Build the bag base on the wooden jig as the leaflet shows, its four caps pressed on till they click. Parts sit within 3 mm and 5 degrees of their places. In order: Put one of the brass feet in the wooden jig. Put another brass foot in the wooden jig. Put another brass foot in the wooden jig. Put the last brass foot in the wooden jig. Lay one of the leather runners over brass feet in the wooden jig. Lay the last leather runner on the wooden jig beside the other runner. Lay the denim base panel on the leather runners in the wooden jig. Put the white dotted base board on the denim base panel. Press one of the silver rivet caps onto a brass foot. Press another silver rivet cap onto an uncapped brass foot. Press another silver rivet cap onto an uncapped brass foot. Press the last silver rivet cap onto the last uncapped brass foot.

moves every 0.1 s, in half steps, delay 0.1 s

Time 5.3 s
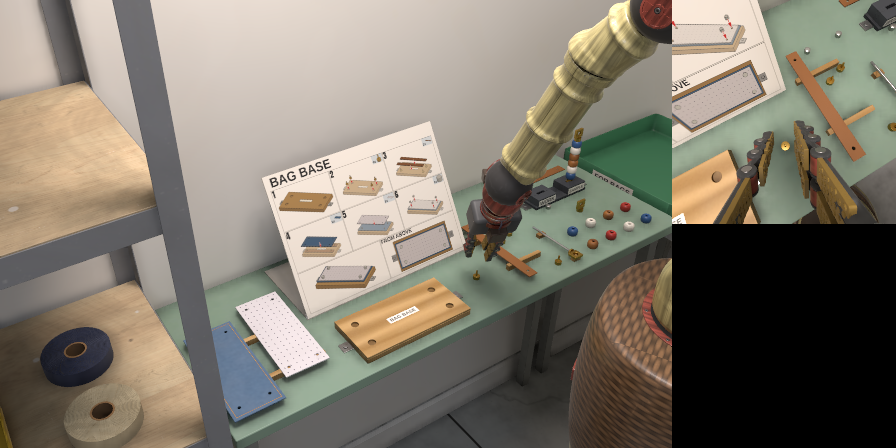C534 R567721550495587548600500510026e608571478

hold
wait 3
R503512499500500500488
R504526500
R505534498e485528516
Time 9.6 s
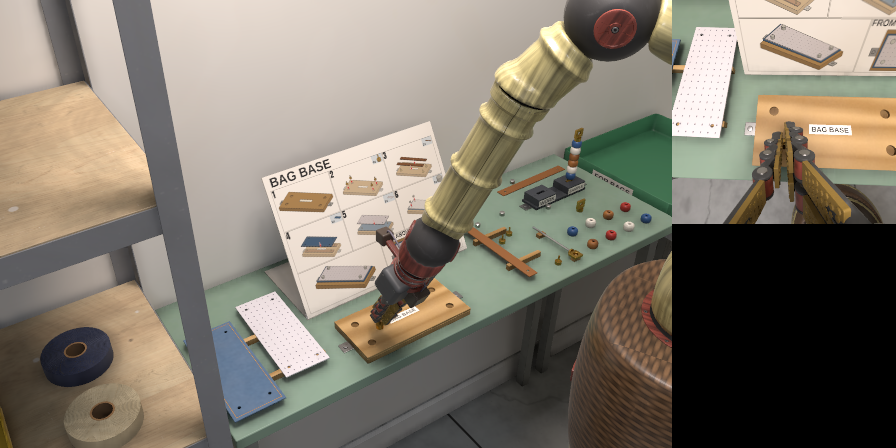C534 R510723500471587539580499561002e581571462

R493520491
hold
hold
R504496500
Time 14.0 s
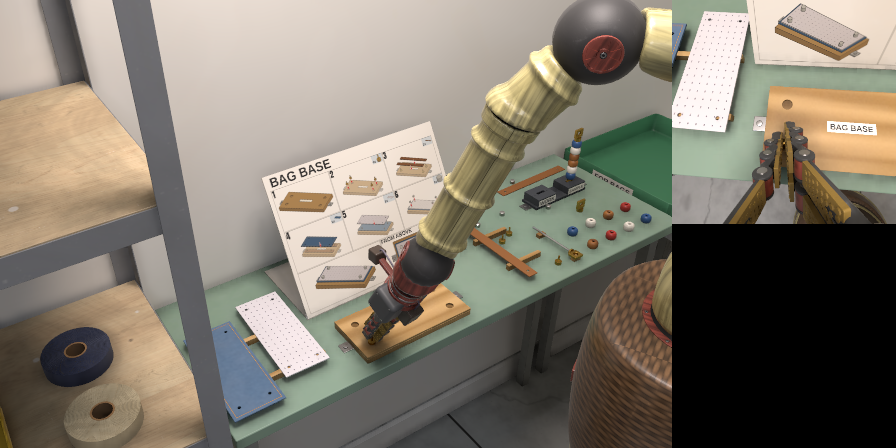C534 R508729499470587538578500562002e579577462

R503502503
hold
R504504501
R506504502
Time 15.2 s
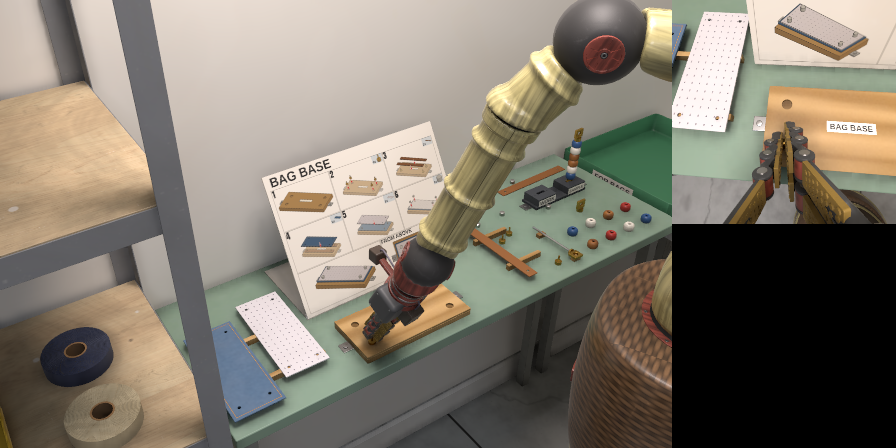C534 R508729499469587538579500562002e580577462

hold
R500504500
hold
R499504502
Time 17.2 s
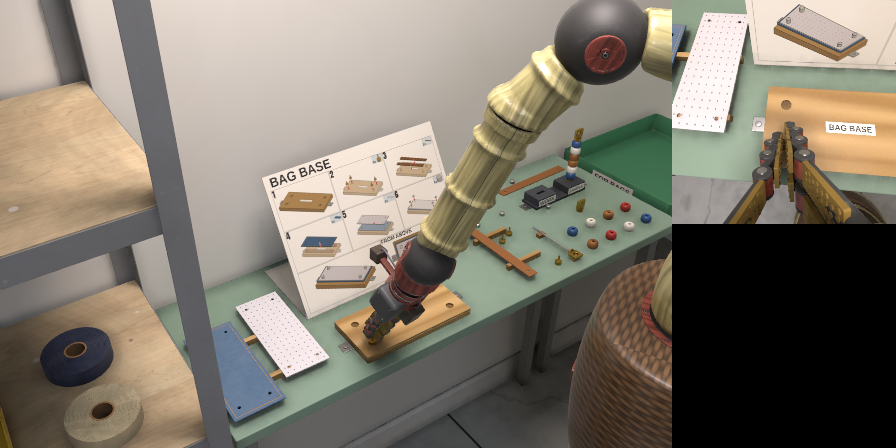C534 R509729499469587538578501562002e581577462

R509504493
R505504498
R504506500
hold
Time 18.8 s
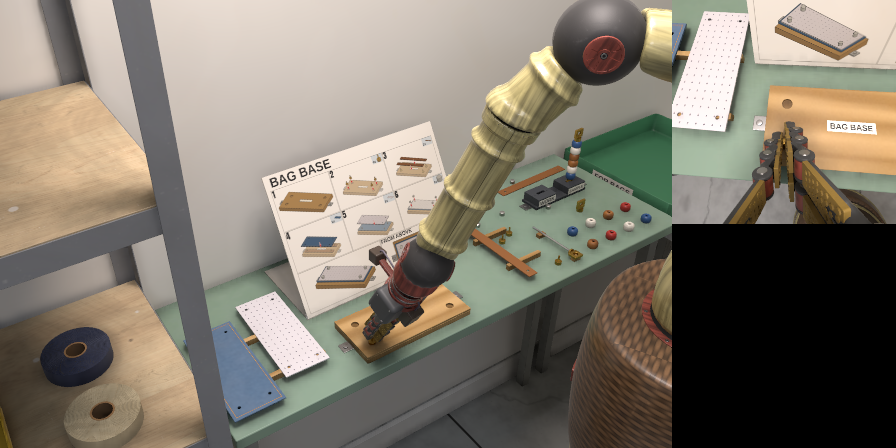C534 R508729499469587539579500562002e580577462

R500504496
R499504497
R498504499
R497504501
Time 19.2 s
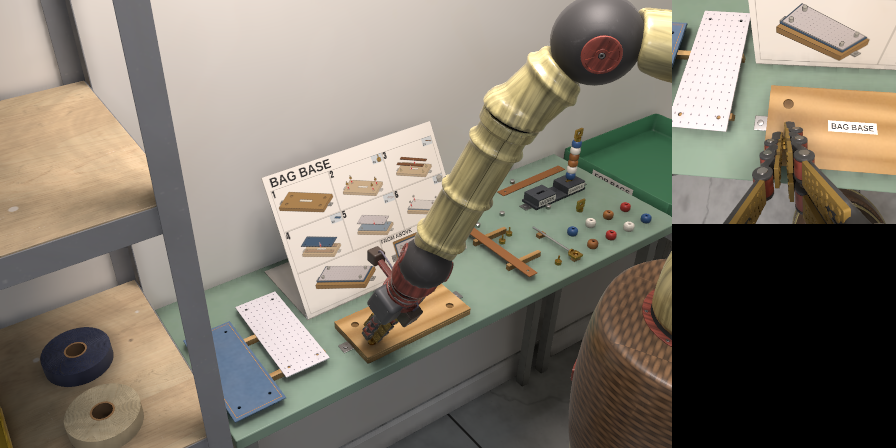C534 R508729498470587539579499562002e578577462

R497502503
R496502505
R495502507
R495502509
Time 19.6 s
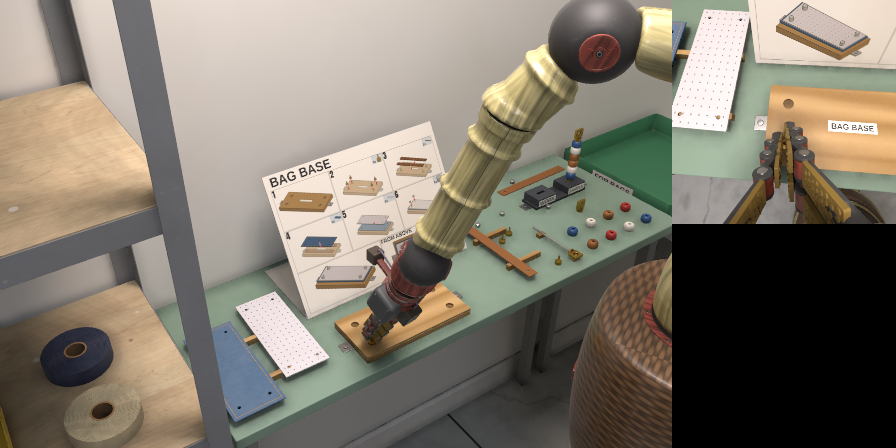C534 R508729499471588538578500562002e578577463

R496502509
R499500508
hold
R502500505
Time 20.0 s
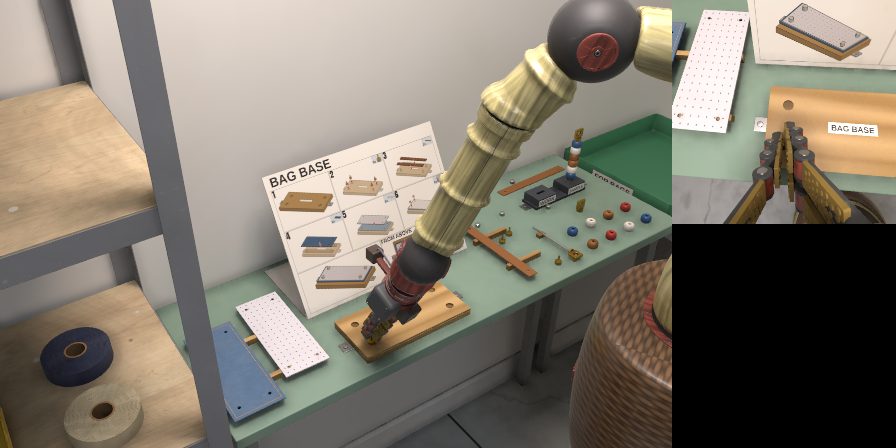C534 R508729499470588537578500562002e578577463

R503500503
R506500502
R506502500
R507502498
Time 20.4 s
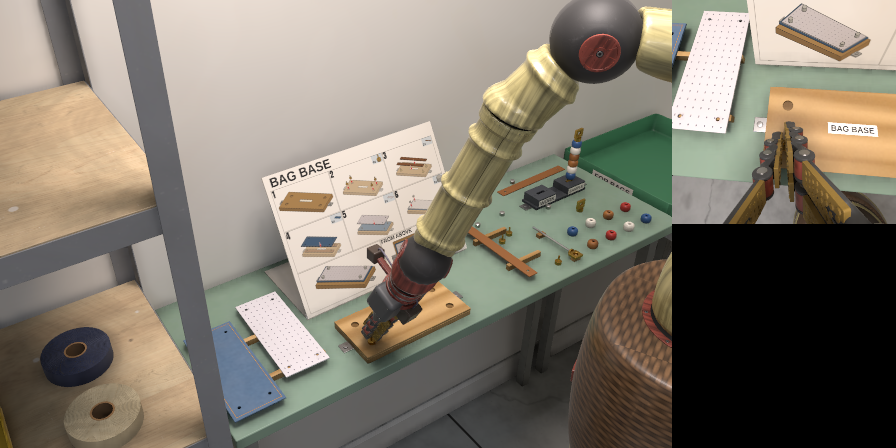C534 R508729499469588538578501562002e579577463

hold
R506502502
R507504503
R510504502
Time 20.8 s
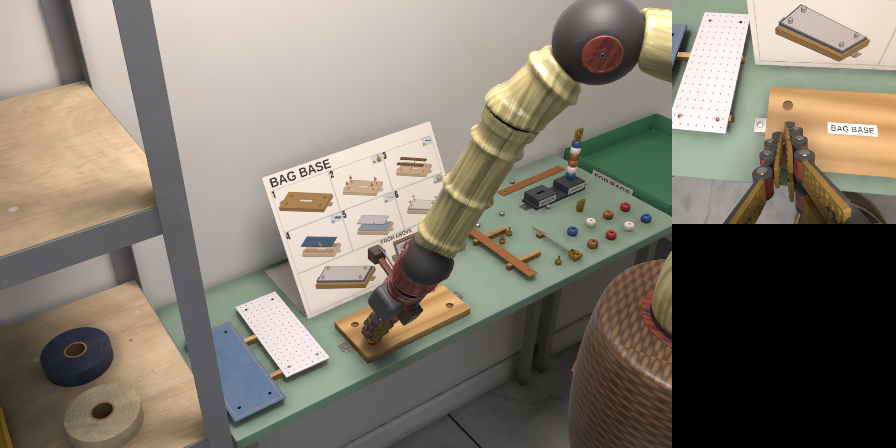C534 R508729499469587538578501562002e580577463

R511504500
R513504501
hold
R513504499
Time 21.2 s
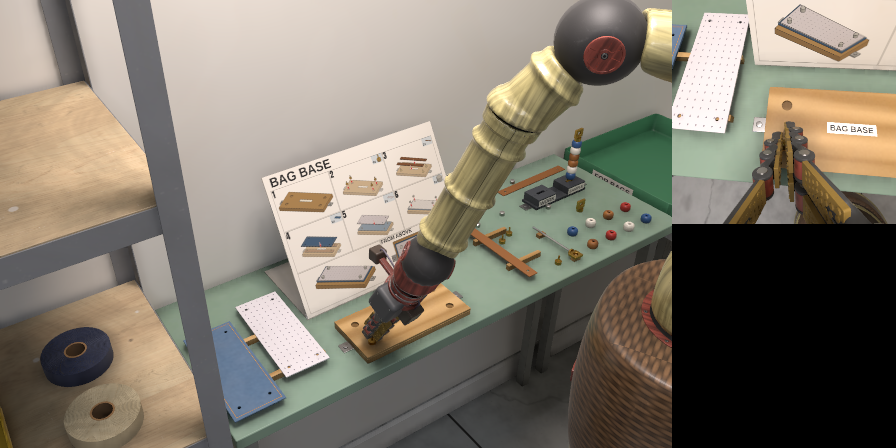C534 R508729499469587538578501562002e581578463

R514506497
R514506497
R516506498
R509506499
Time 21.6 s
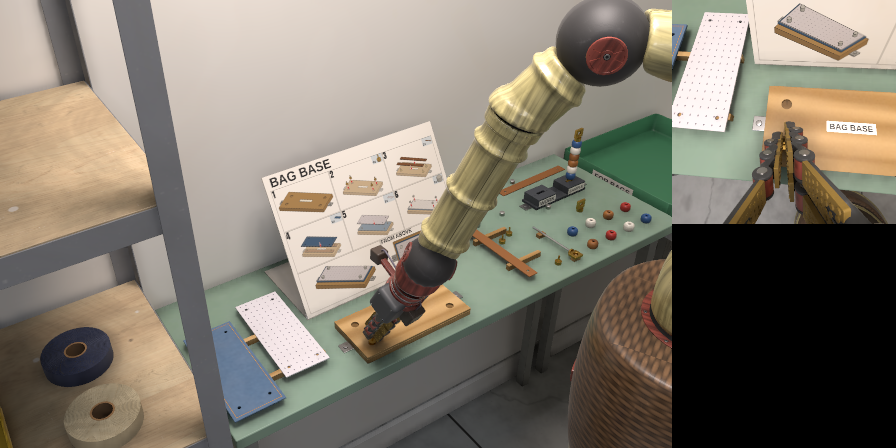C534 R509729499468587538578501562002e582578462

hold
R506506500
hold
hold
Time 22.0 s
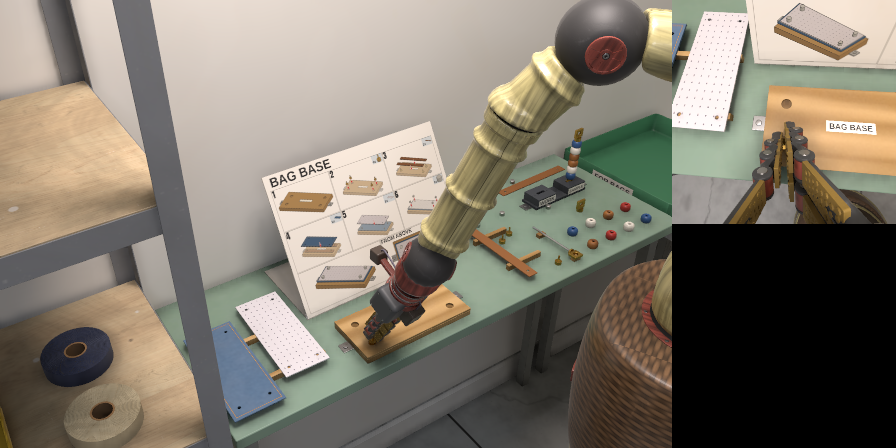C534 R509729499469587538578501562002e580577462

R507506498
R510506497
R510506495499498497500
R507504498
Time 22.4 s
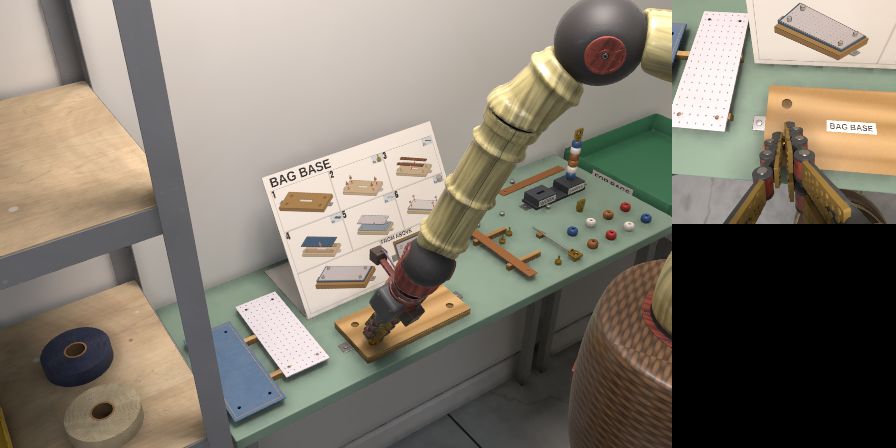C534 R509729499469587538578501562002e581578462

hold
R506506500
R506506500500500500500
hold
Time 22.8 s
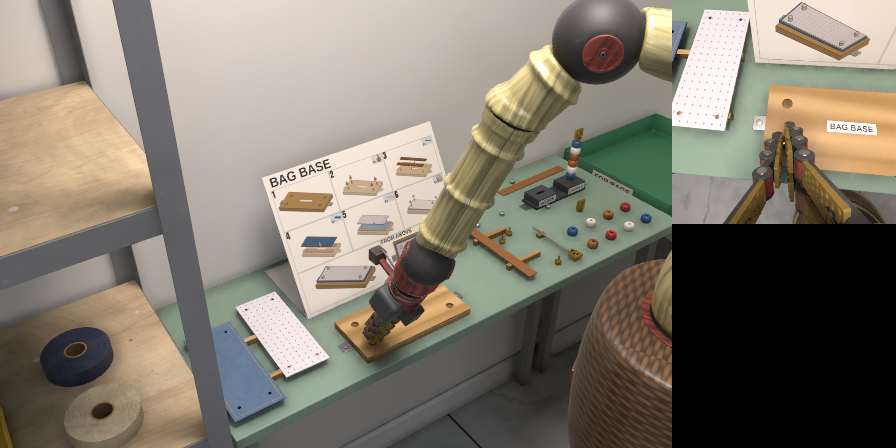C534 R509729499469587538578500563002e580577462

R508504497
R508504495
R507506494
R507506492
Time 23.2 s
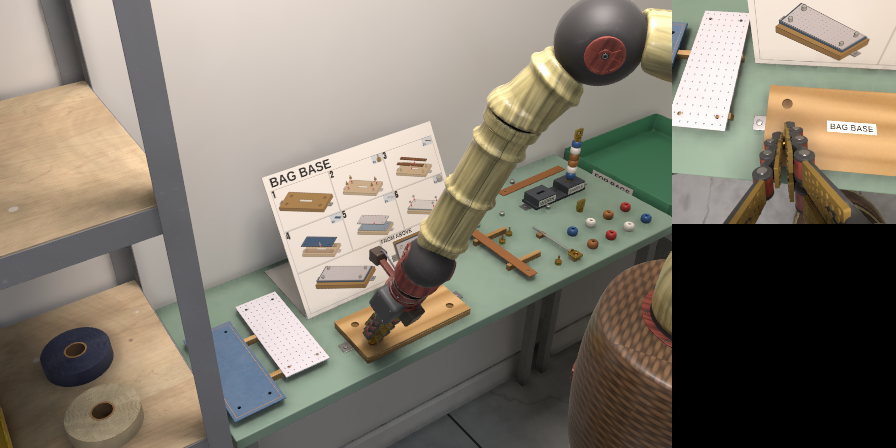C534 R509729499469587539578500563002e580578462

R506504490
hold
R505506491
R504506491
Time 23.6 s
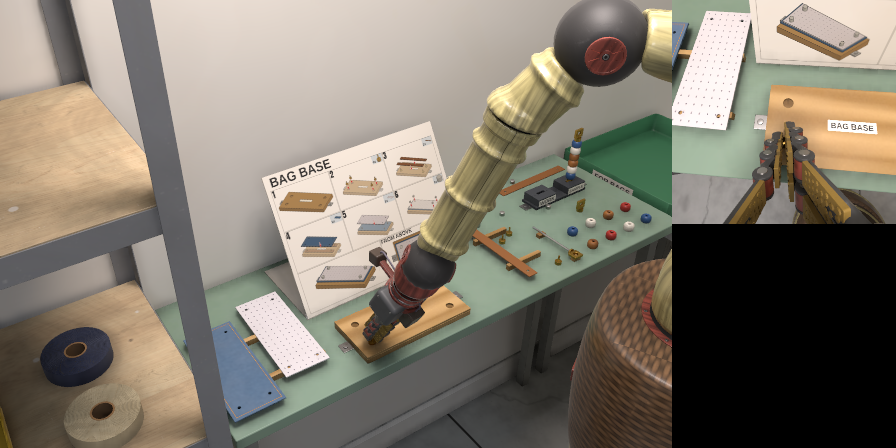C534 R508729498469587539578500562002e580578461

R503506493
R501506496
hold
R502504501
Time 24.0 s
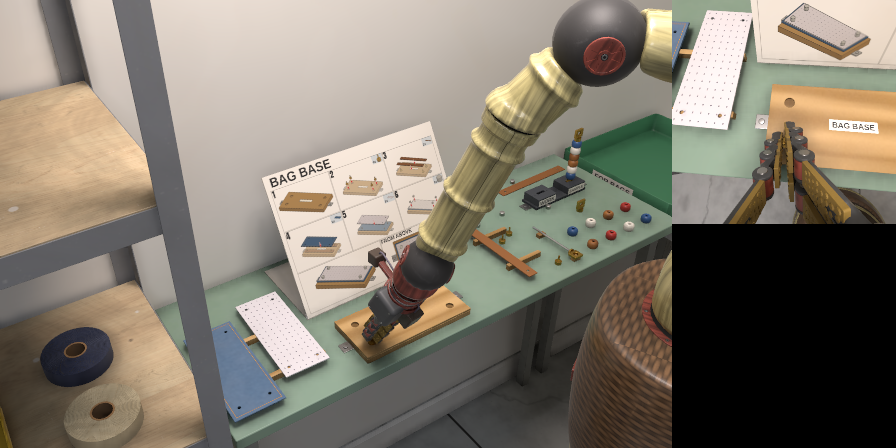C534 R508729498469587539578499562002e579577461

R499504502
R499504504
R498502506
R499502508
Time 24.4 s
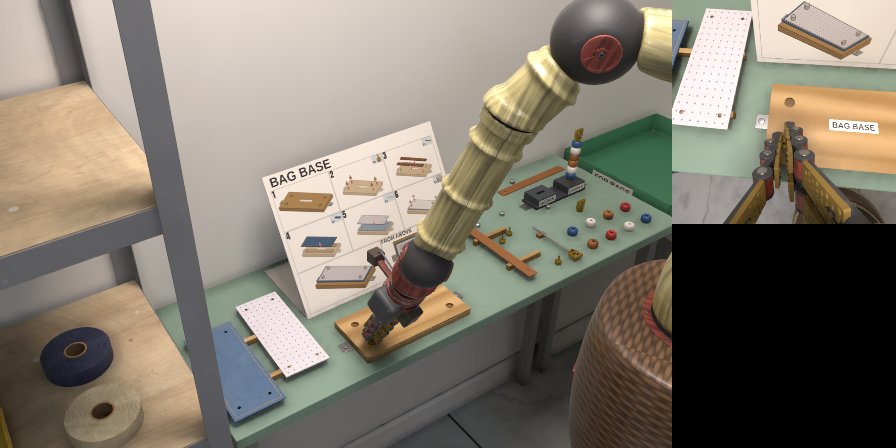C534 R508729498470587538578499563002e578577462

R498502510
R498502510
R499502508
R502500501
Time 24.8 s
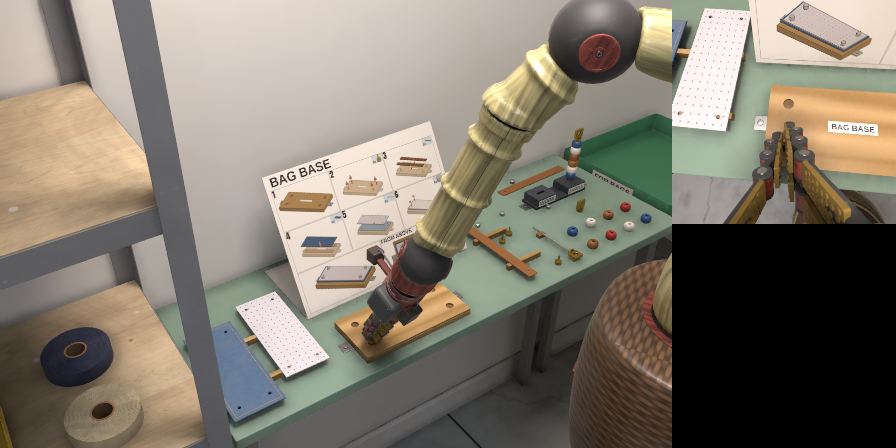C534 R508729499470588537578500563002e578577463

R503500499
hold
R503502499
hold
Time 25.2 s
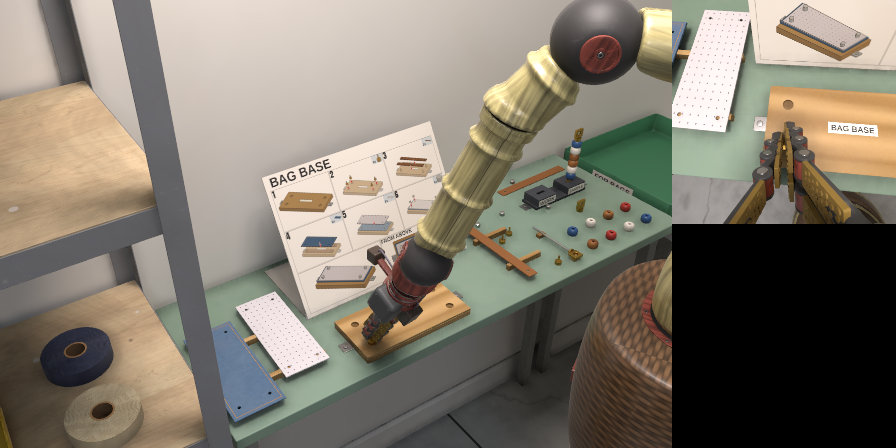C534 R508729499470587538578500563002e579577463

R504504500
hold
hold
hold
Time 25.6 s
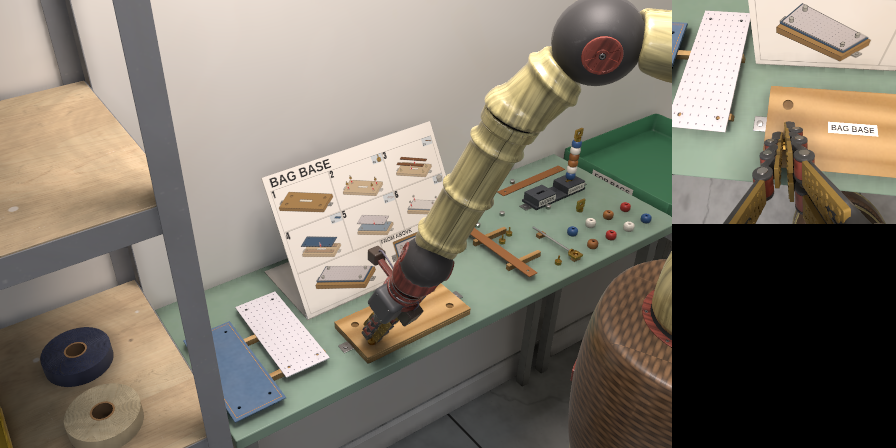C534 R508729499469587538578500563002e579578462

hold
R507502498
R508504497
R505502498498502499500
R505504498498504499500
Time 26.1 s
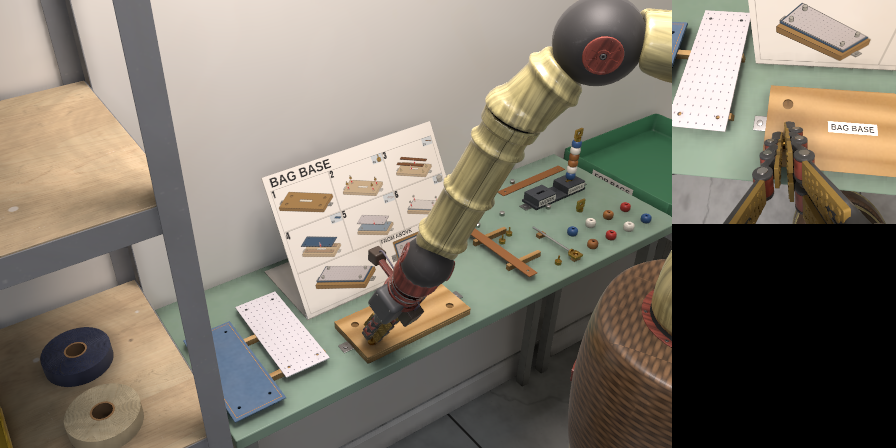C534 R508729499469587538578500562002e579577462

R505504498
R505504498500496500500
R505504498498492499500
hold
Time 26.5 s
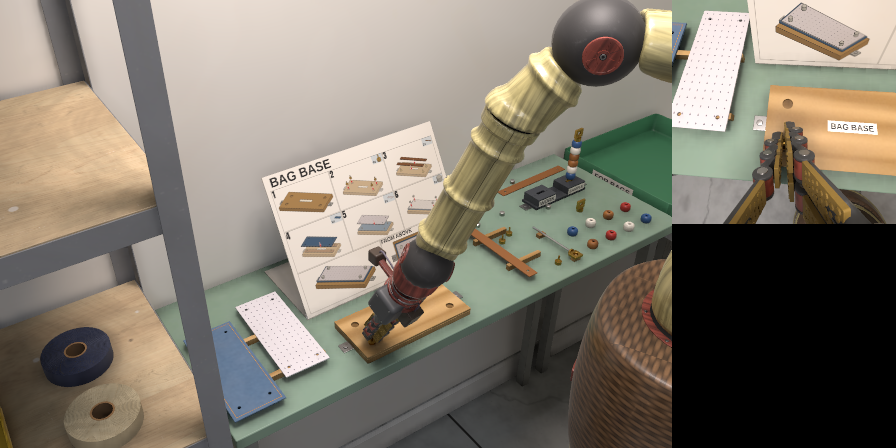C534 R508729499469587538577500563002e580578462

R504502500498502499500
R505504498500508500500
hold
R503504497498498499500
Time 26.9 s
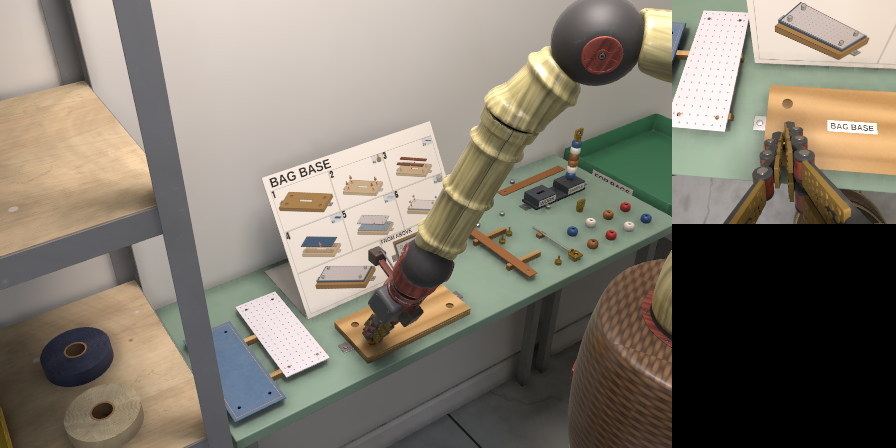C534 R508729499470587539579500561002e579578462

R503504499498492499500
hold
R504504500498500499500
R502502501498506499500
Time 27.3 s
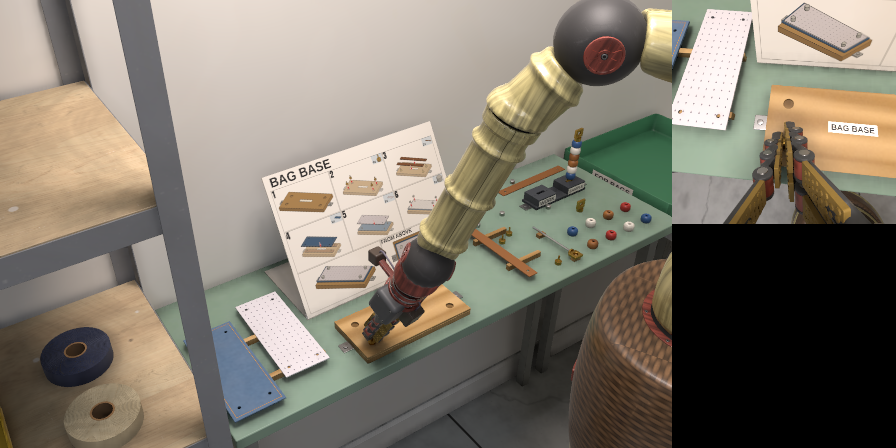C534 R508729499469587538577500563002e579578462

R502504501498506499500
R504504500500500500500
R504504500499494502500
R504502501497494501500
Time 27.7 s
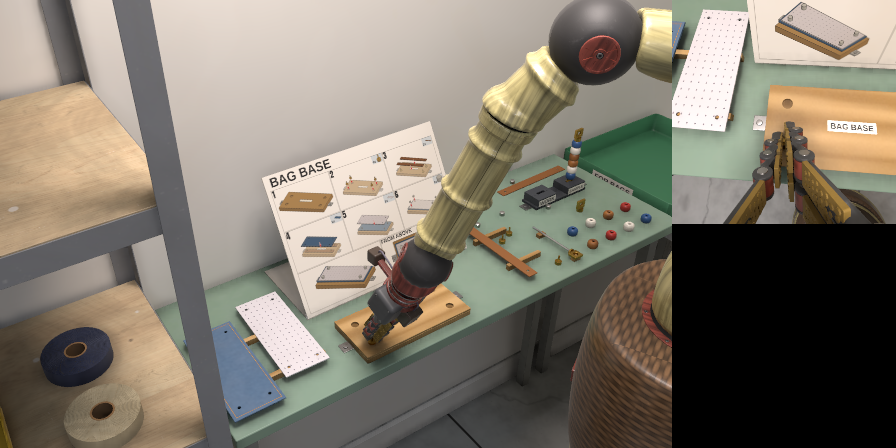C534 R508729499469587538578500563002e580578462

R504502501498498499500
R506504500500506500500
R505504498500508500500
R505504498500502500500
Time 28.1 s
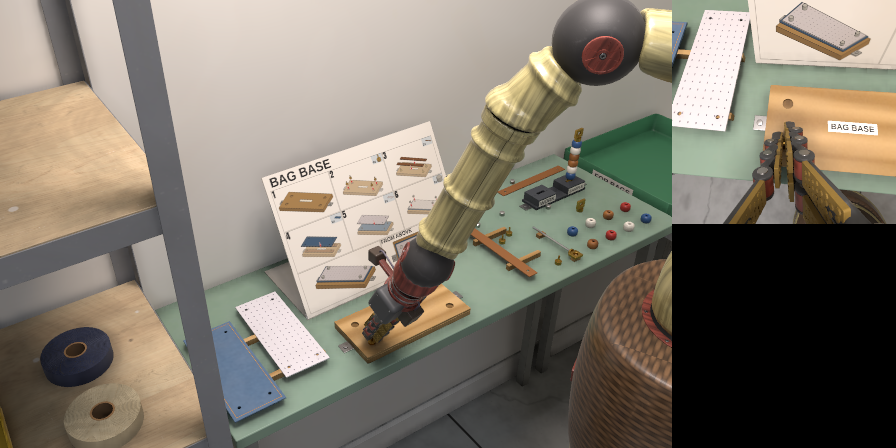C534 R508729499470587539579500561002e579578462

R505504498498494499500
R505502498498492499500
R503502497
R503504497500504500500
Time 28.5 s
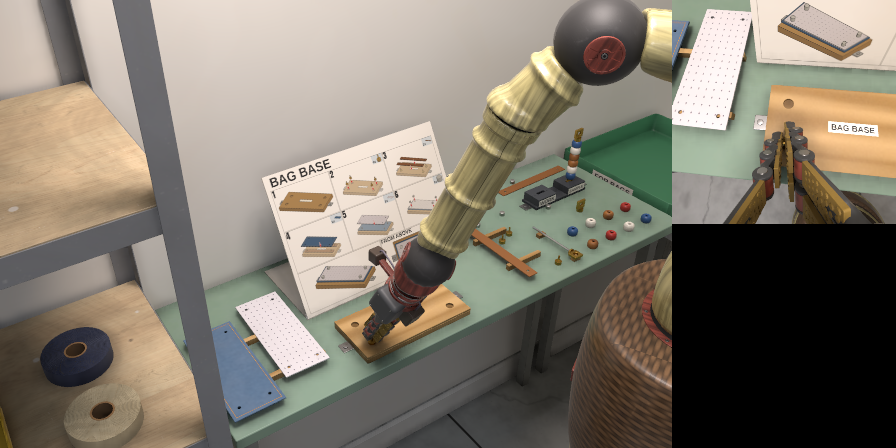C534 R508729499469587538577500564002e580578462

R503504497498508499500
R501504496
R501504498498498499500
R501504498499492502500
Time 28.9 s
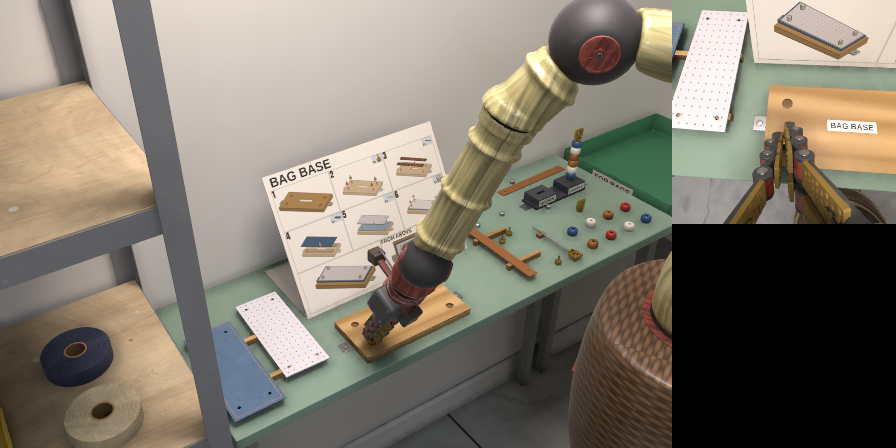C534 R508729499470587539579499562002e578577462

R502504501
R502504501498500499500
R501502503498506499500
R501504503498506499500
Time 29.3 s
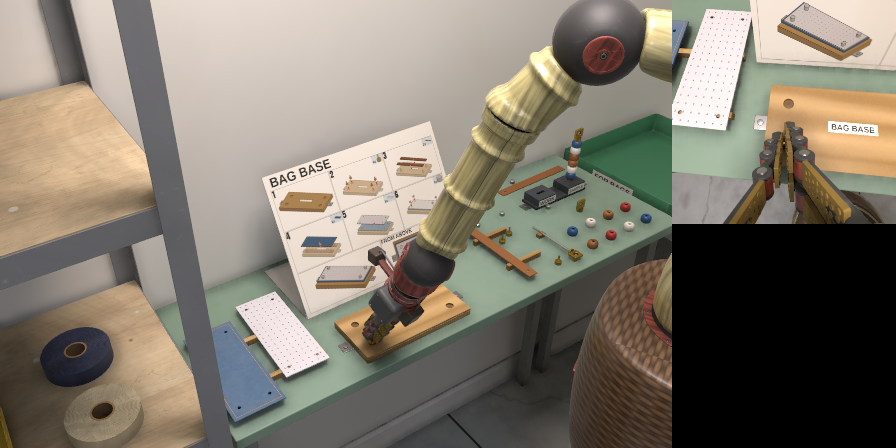C534 R508729499470587538578500562002e579577462

R504504501499500502500
R506502502499494502500
R506502502500494500500
hold
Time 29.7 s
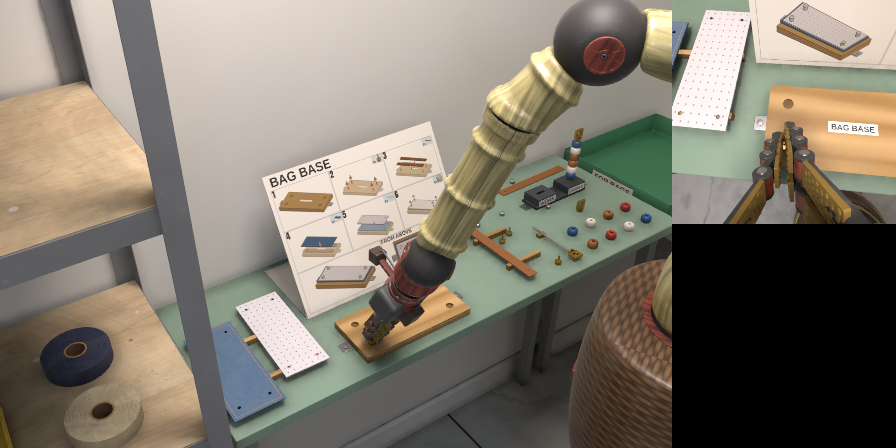C534 R508729499469587537577501564002e580578463

hold
R502496501500500500510
R502496501500500500509
hold
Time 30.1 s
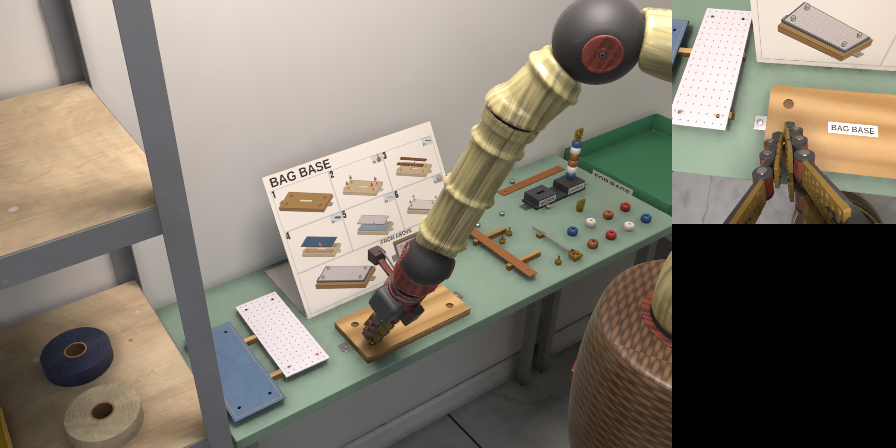C534 R508729499469587537577500564002e580577463

hold
hold
hold
R504494501
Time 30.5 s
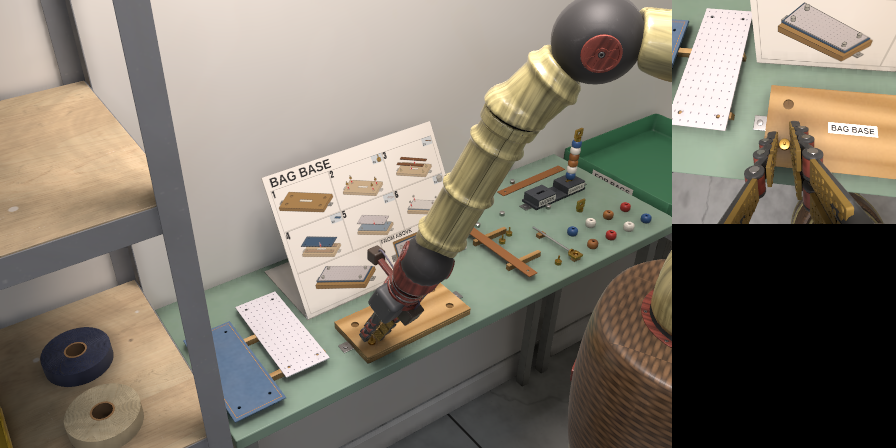C534 R508729499469587537577500564015e580577463

R510476506500506500500
R521460519500508500500
R544462542500514500500
R569476565500520500503
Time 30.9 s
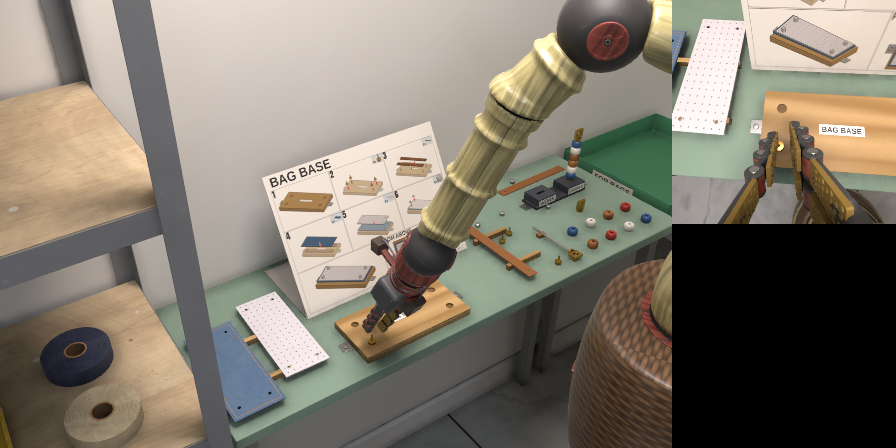C534 R512723503471587539581500559015e583572464

R581484578500524500500
R582486581500524500500
R581486580500524500500
R581488580503524499500
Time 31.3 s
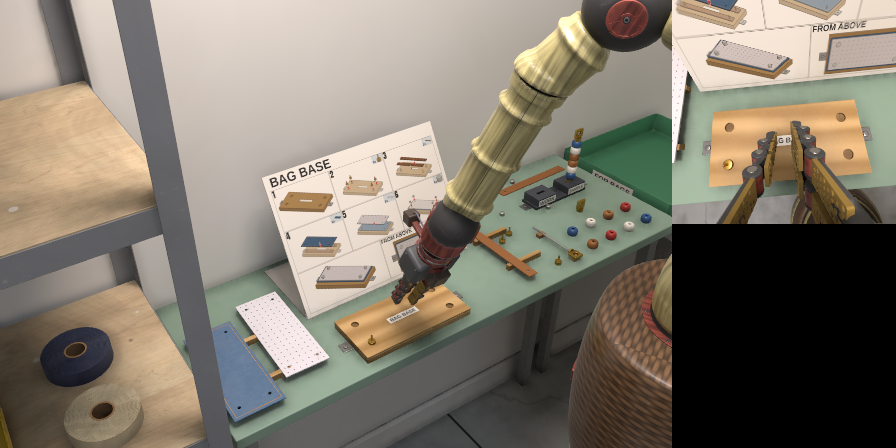C534 R529721520478588543589501545018e591569470

R581490580503524499500
R582492581503526499503
R584492582503526499500
R582494581501526498500
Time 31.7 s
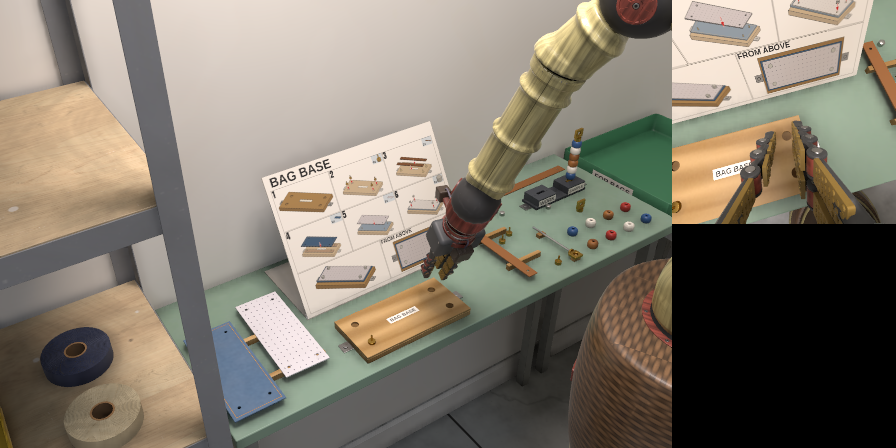C534 R546719537486587547596500528021e598568476

R582498583501524498500
R582500583503524499500
R582502581503524499500
R581502578503526499503
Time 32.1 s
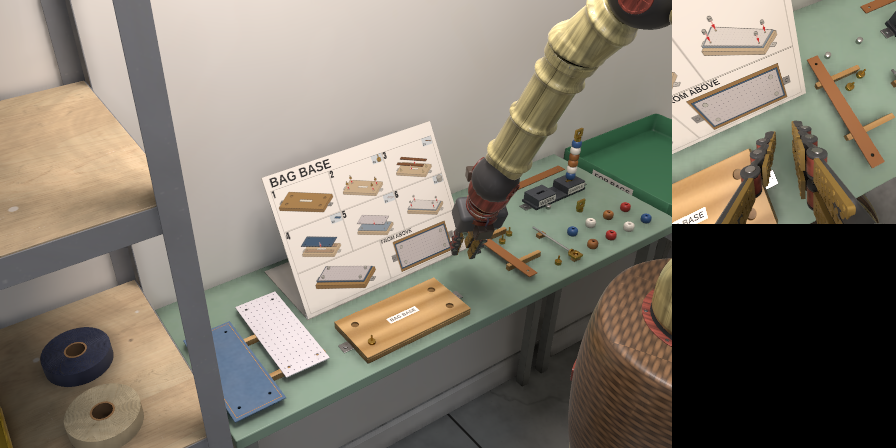C534 R563719554494587548599500512021e603568484

R581506578503526499500
R581506580502526501505
R581506580502524501500
R576508576501522498500
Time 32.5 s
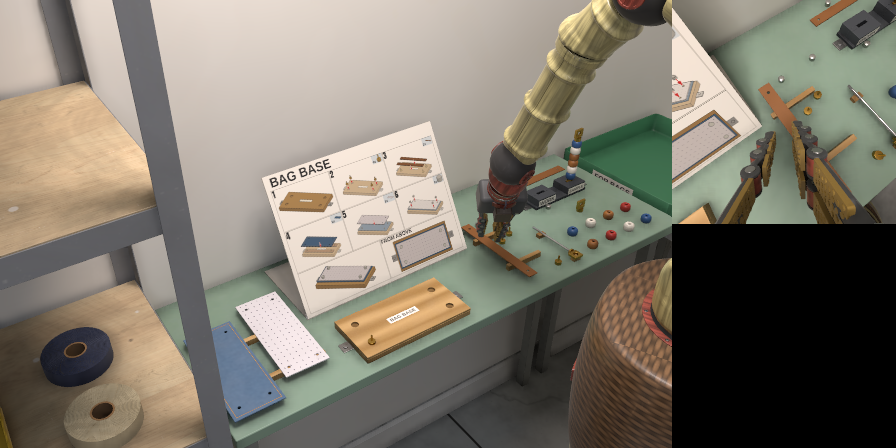C534 R580721571502587549600501494024e607570494

R559516559501518498500
R539522538503512499500
R520516516503508499500
hold
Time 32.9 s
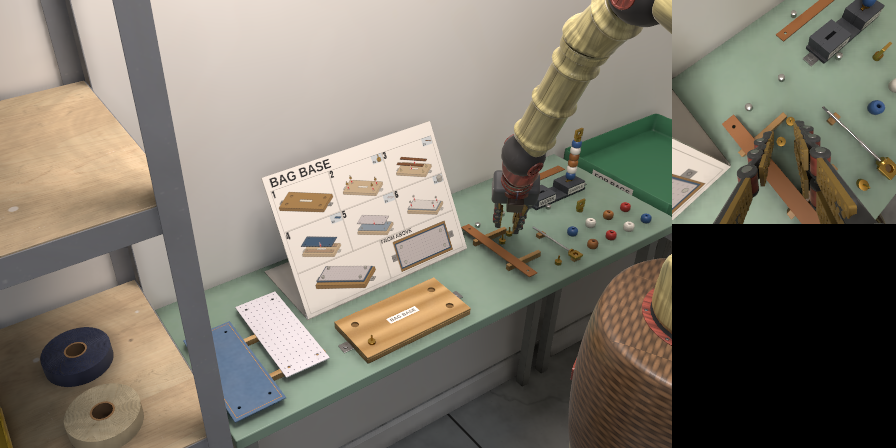C534 R589726581508587548599500484026e608574501

hold
hold
hold
hold
hold
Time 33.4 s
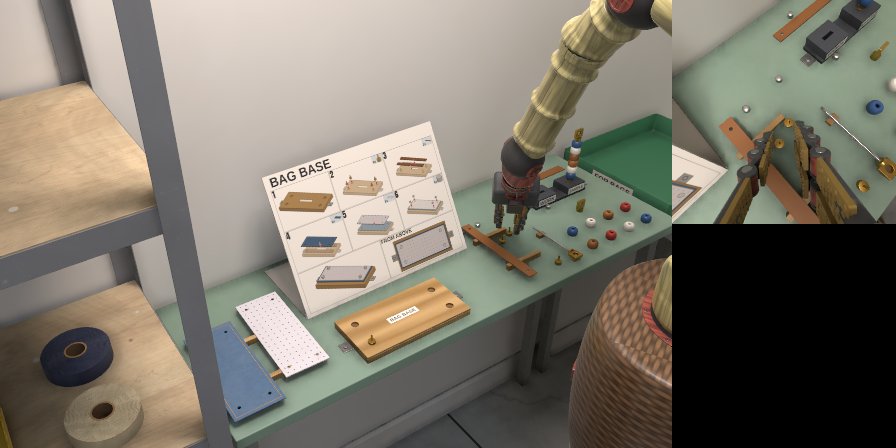C534 R589725581508587549599500483026e608575501

hold
R500496496
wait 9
R501496496
hold
hold
hold
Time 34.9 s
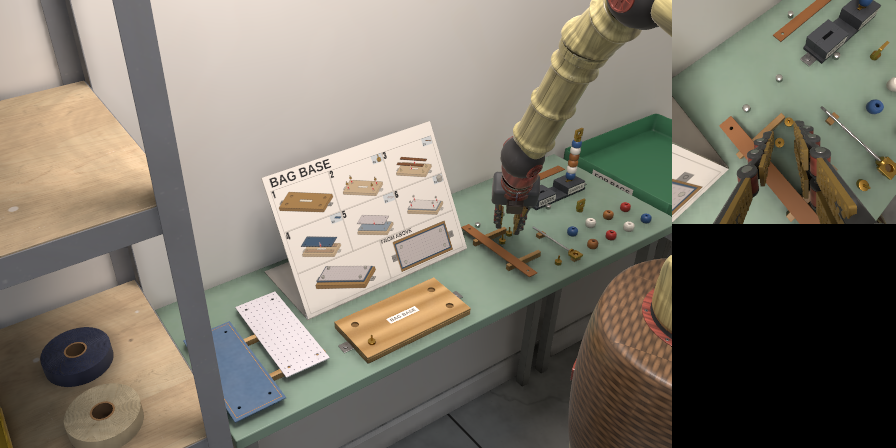C534 R589725580508587549599500483026e608574501

R495512502500500500488
R491526507
R492534505
R497530501
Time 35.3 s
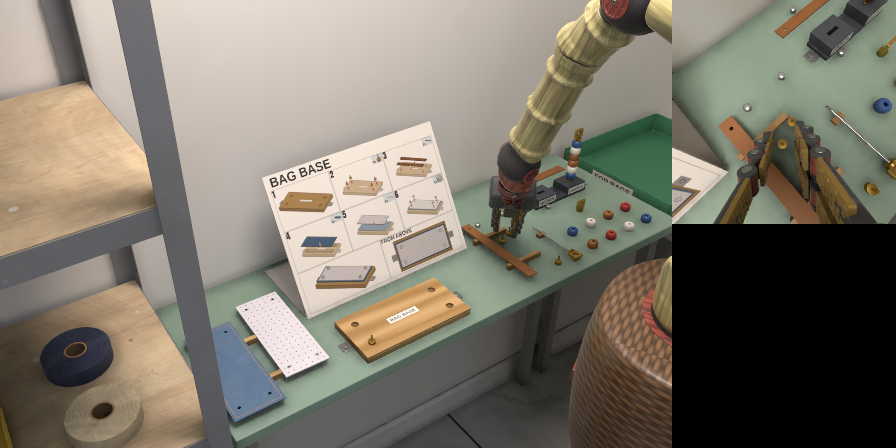C534 R587729582508587548599500483026e606577503

R501516498
hold
hold
R501496496502498501486
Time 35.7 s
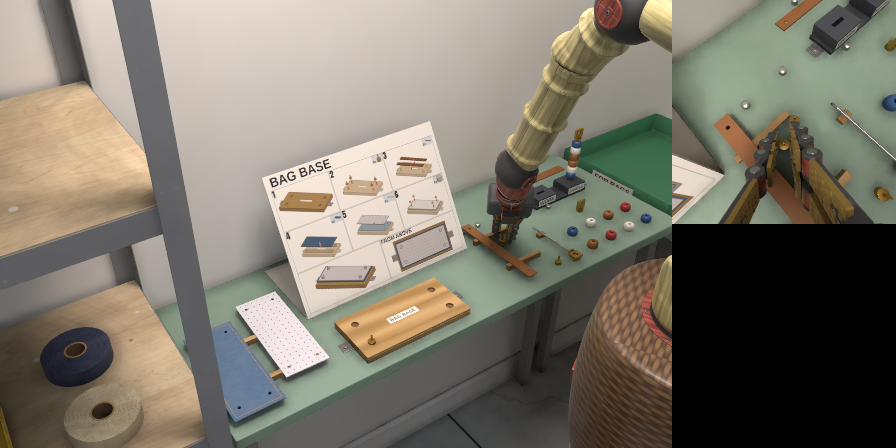C534 R587733582508587548599500483014e606581504

hold
R501498498500500500500
hold
hold
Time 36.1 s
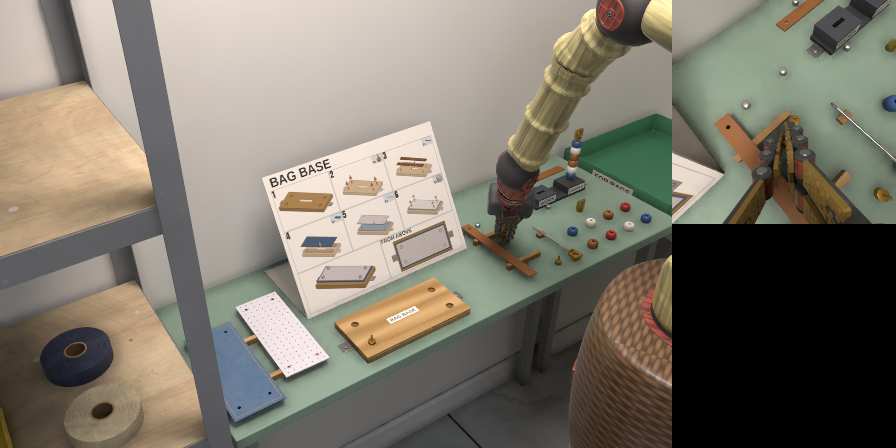C534 R587733582508587549599500484003e606581504

hold
R501496496
hold
hold
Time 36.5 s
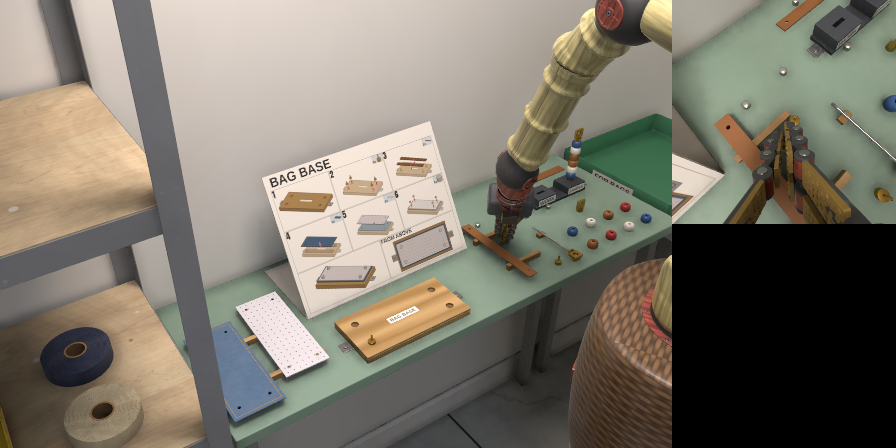C534 R587733582508587549599500484002e606581504

hold
R498470495
R488448487500496500500
R462446466500490500500
R434466443500484500500
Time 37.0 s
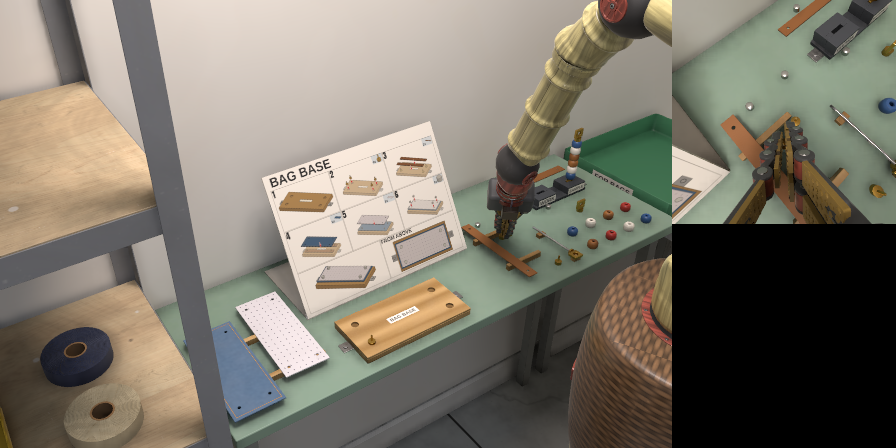C534 R585726580507587549599500486002e606575500

R417478432500478500500
R414482428500476500500
R414482428499476502500
R415484427497478501500
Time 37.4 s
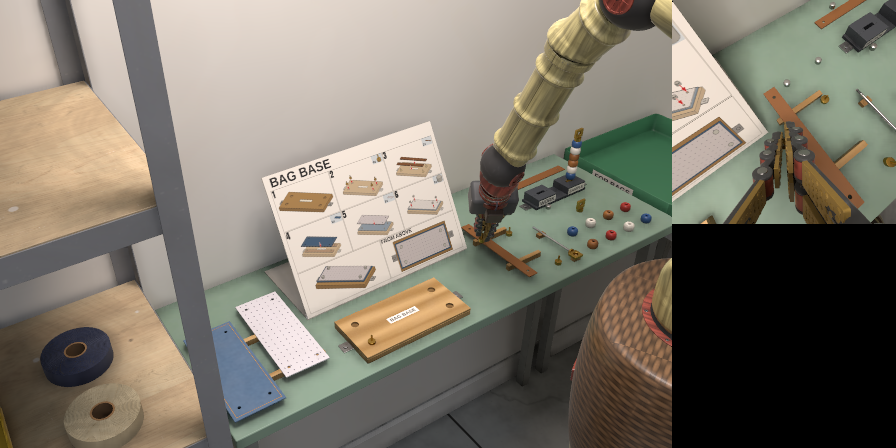C534 R568722566500587550600499501002e601571490

R412486428497476501500
R412490428499476502500
R411492430499476502500
R414494428499476502500
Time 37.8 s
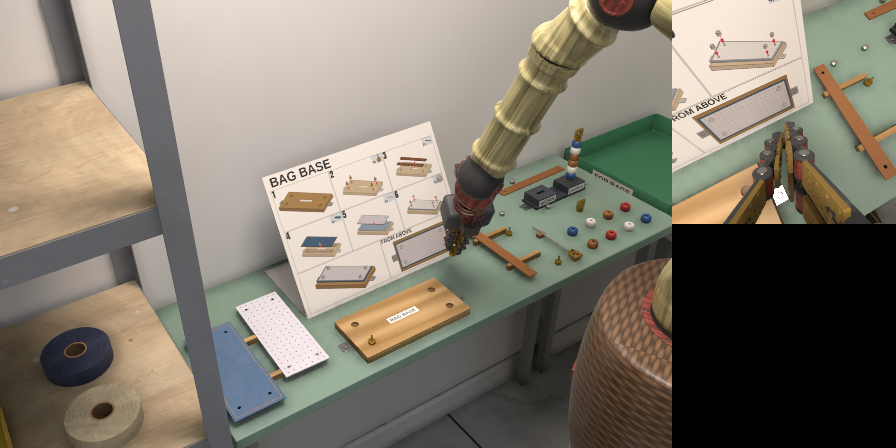C534 R549720551492587549599500517002e594569483

R414498428497476501500
R414498428497476501500
R412500428499476502500
R414504428499476502500
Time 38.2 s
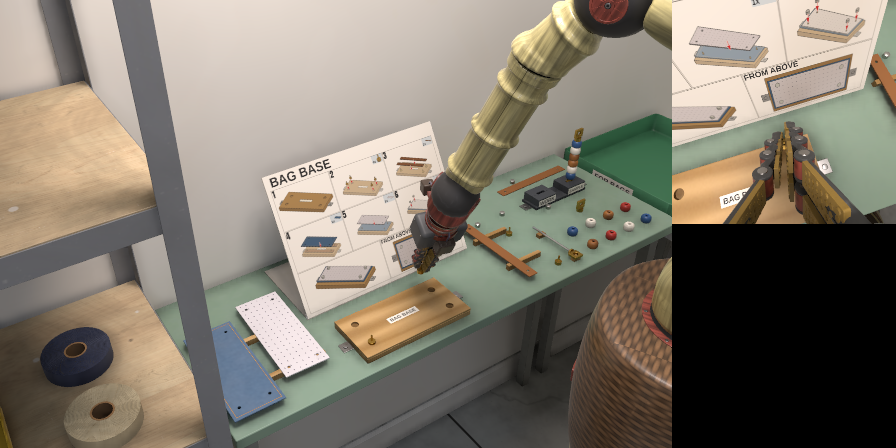C534 R531719536484587547594499534002e587569477

R413504430499476502500
R413506430497476501500
R415508431497478501500
R420508435499478502500
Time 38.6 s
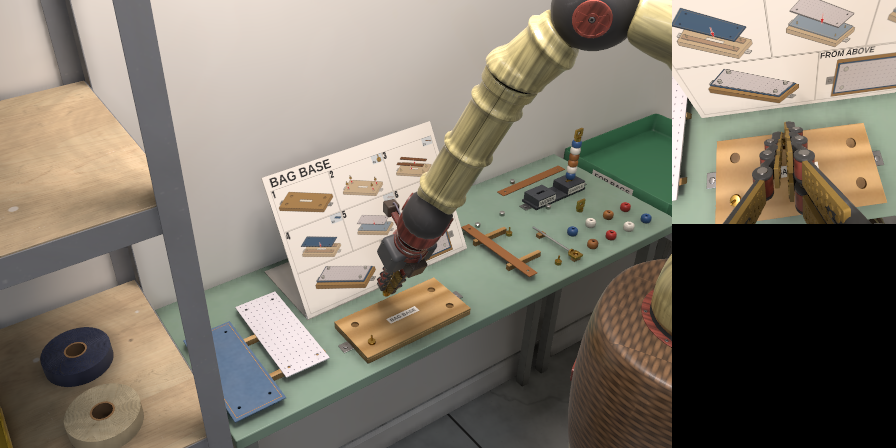C534 R512721521477587543587499549002e577572471

R442518450499484502500
R467526470499490502500
R487520489499494502500
R499506497
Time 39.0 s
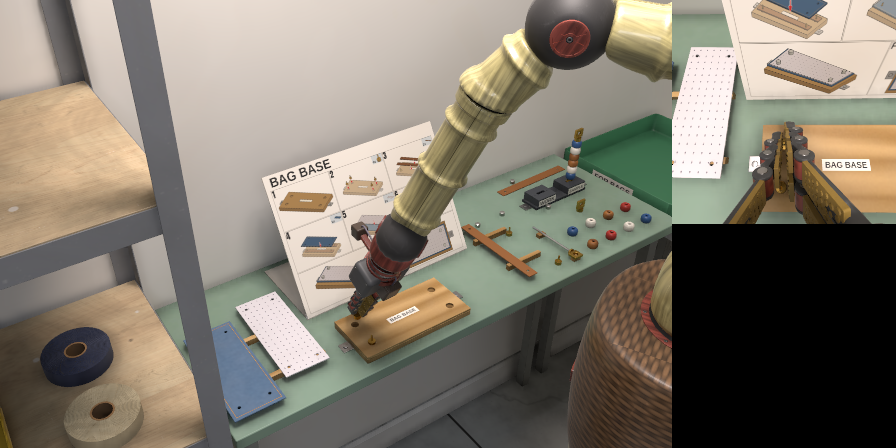C534 R501726511472587541582499557002e572576469

hold
hold
hold
hold
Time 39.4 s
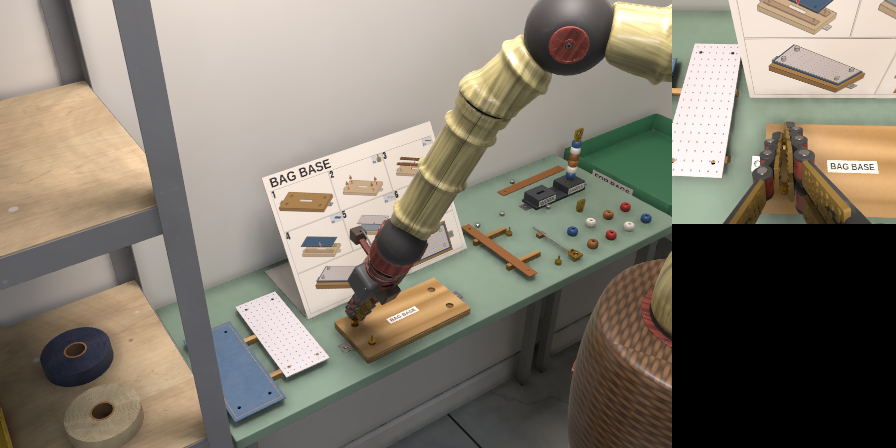C534 R501726511471587540582500558002e573576468

R503498503
hold
hold
hold
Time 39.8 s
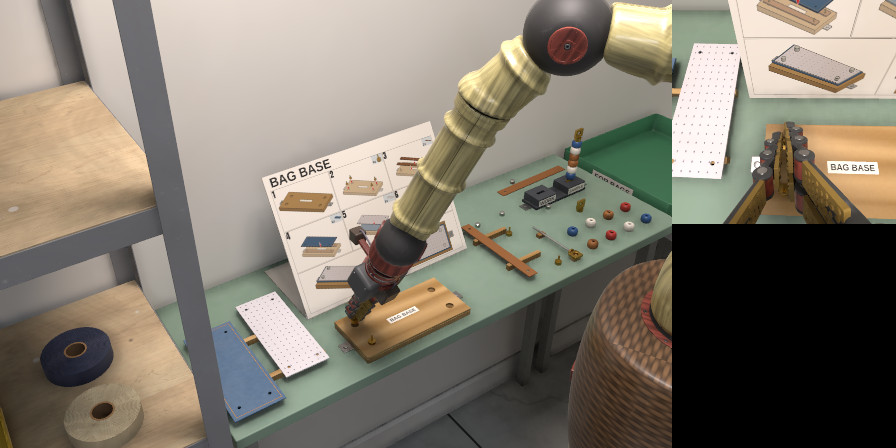C534 R500727511472587540582500558002e573577469

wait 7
R504496501
hold
hold
hold
R504500500
R504504501
